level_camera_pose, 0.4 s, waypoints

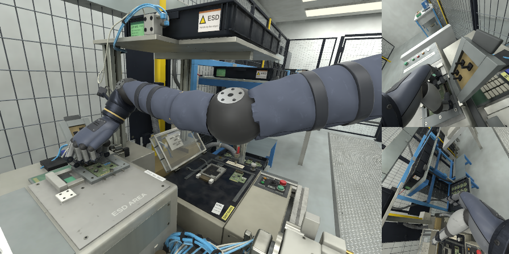R 540 38 693, -88 17 44, 47 36 80, 96, tips 15 -12 123, 21 106 124, 4 106 125, -13 107 122, -28 104 102. L -258 253 430, -13 99 9, 57 0 82, 16, tips 17 -24 107, 17 -66 108, 6 -44 65, -10 -41 58, -21 -40 53. Camera 1179, 2 30 95, 100 -5 0
R635510423412517544547536580096t500500500i500500500m500500500r500500500l500500500 L435563357487599509557500582016t500500500i500500500m500500500r500500500l500500500

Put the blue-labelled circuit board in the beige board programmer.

R635509423412517544547536580096 L435561357487599509557500582001t500498498i501506498m500499499r500499498l500499498
